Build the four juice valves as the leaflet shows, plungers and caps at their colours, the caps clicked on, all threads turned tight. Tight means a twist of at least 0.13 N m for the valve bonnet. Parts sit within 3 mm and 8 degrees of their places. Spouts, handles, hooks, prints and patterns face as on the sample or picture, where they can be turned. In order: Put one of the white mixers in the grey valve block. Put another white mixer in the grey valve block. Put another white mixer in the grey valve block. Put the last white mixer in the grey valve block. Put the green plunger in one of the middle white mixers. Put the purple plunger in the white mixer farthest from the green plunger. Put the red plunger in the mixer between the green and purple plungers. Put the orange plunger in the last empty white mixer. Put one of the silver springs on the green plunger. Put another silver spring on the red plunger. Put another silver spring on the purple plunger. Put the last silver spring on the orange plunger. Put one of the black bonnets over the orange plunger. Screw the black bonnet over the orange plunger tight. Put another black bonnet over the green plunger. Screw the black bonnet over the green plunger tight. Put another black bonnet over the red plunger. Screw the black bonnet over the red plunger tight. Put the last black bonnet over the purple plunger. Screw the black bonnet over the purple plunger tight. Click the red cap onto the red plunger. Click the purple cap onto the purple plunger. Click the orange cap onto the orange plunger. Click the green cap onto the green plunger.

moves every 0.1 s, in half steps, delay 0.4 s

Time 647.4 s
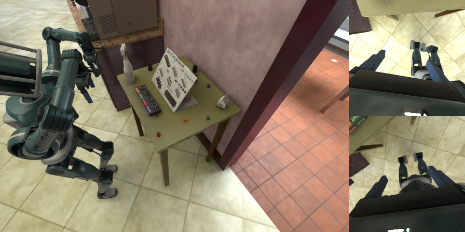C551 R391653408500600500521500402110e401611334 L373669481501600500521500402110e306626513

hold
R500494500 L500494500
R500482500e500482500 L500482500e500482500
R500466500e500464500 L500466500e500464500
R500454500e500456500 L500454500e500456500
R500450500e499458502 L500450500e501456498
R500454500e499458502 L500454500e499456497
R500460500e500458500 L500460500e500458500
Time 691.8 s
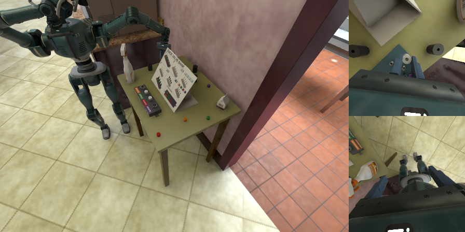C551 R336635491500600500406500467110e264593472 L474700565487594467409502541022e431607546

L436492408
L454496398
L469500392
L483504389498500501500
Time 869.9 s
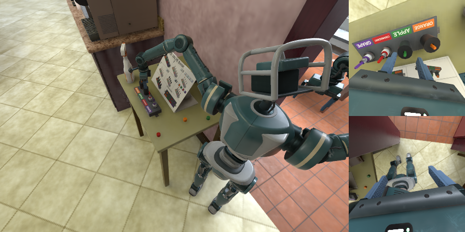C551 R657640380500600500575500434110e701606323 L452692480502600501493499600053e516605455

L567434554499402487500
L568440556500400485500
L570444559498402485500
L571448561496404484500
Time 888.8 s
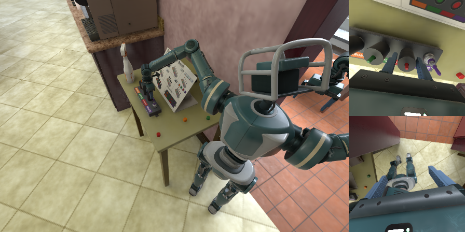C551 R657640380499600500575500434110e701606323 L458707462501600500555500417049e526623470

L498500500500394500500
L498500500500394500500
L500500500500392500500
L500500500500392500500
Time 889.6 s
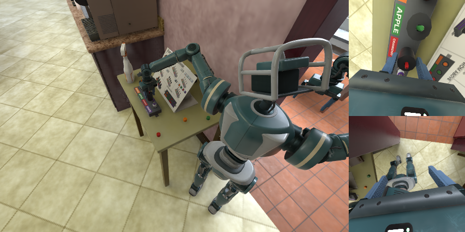C551 R657640380499600500575500434110e701606323 L458707462501600501573499568049e528631472

L500500500500542500500
L500500500500580500495
L500500500500600500500
L500500500500608500500
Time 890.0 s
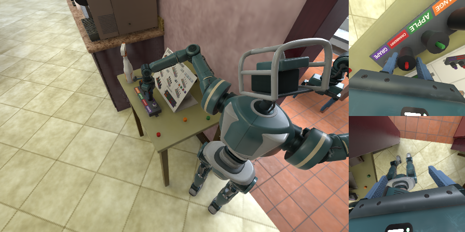C551 R657640380499600500575500434110e701606323 L458708462501600500536499593044e529632473

L500500500500610500500
L500500500500608500500
L500500500500608500500
L500500500500608500500
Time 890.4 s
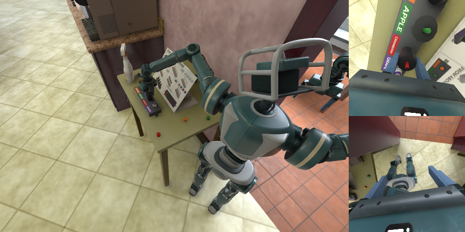C551 R657640380499600500575500434110e701606323 L458708461501600500583499555042e528630472

L502500500500610500500
L502500500500610500500
L502500500500608500500
L502500500500608500500
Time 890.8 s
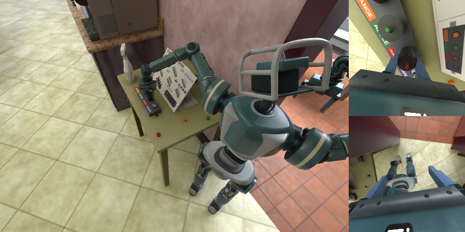C551 R657640380499600500575500434110e701606323 L458708461501600501597500476042e527628471

L502500499500608500500
L502500499500608500500
L502500499500608500500
L502500499500610500500
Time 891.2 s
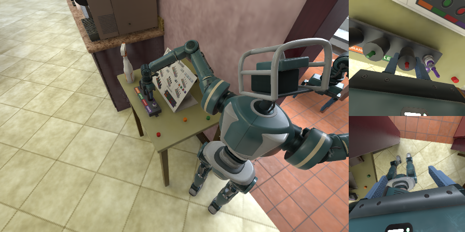C551 R657640380500600500575500434110e701606323 L457708461501600501548500412042e526625470

L502500499500610500500
L502500499500608500500
L502500499500608500500
L503500497500608500500
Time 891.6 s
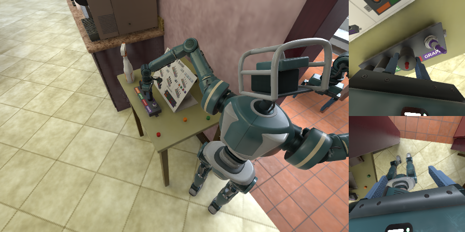C551 R657640381500600500575500434110e701606323 L457708462501600501458501409042e524620468

L503500497500608500500
L503500497500608500500
L503500497500610500500
L503500497500610498500
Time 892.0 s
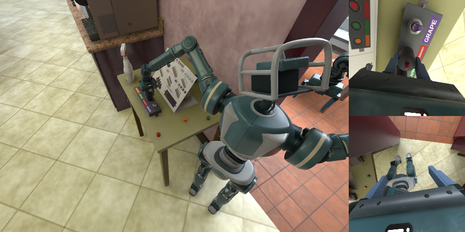C551 R657640381499600500575500434110e701606323 L457708462500600501409501459042e523617466

L502500499500608498500
L502500499500608500500
L502500499500606498500
L502500499500590498500
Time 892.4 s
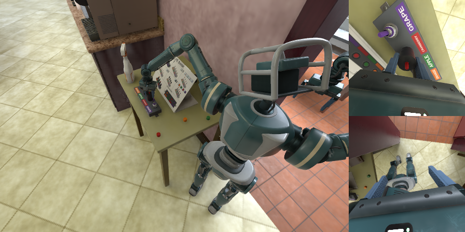C551 R657640381499600499575500434110e701606323 L457708462500600500413500549042e519611461

L502500499500570498500
L502500499500538498500
L502500499500512498500
hold
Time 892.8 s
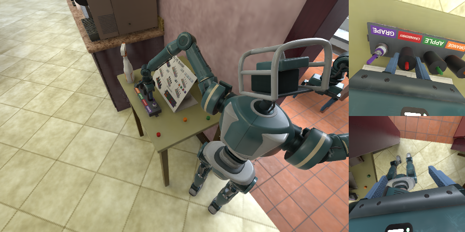C551 R657640381499600500575500434110e701606323 L457708461500600500465500594042e516607457

hold
L502500499500472498510
L502500499500440498508
L502500499500414500500
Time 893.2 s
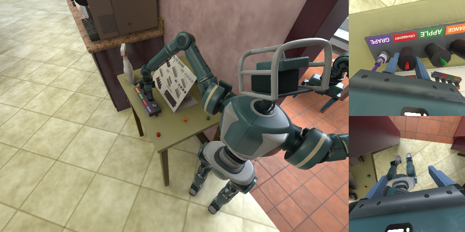C551 R657640381499600500575500434110e701606323 L457708461500600501489499599042e514605454

L500498500500400500500
L498500500500394500500
L498500501500392500500
L498500500500390500500
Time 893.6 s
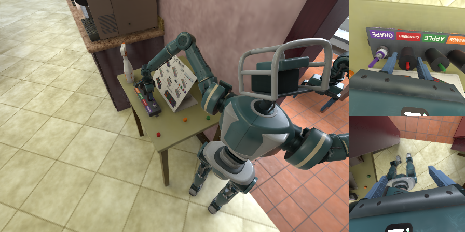C551 R657640380499600500575500434110e701606323 L458708461500600500452500588050e517607457

L500500500500390500500
L500500500500392500500
L500500500500392500500
L500500500500392500500
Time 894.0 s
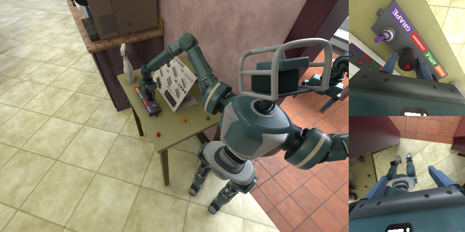C551 R657640380500600500575500434110e701606323 L457708461500600500406500534050e519610461

L500500500500392500500
L498500500500392500500
L500500500500392500500
L500500500500392500500
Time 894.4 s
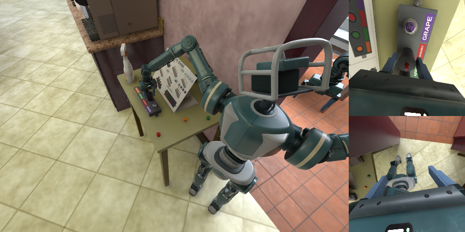C551 R657640380500600500575500434110e701606323 L458708461501600500411501454050e522615465

L500500500500392500500
L500500500500392500500
L498500500498392500500
L500500500500390500500
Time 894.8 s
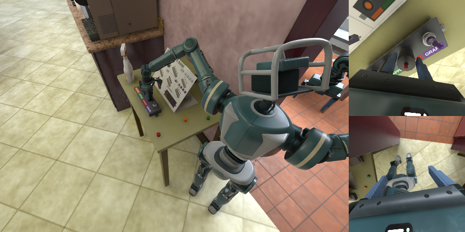C551 R657640380499600500575500434110e701606323 L458708461501600501473501404050e524620468

L500500500500390500500
L500500500500392500500
L498500500500392500500
L500500500500392500500
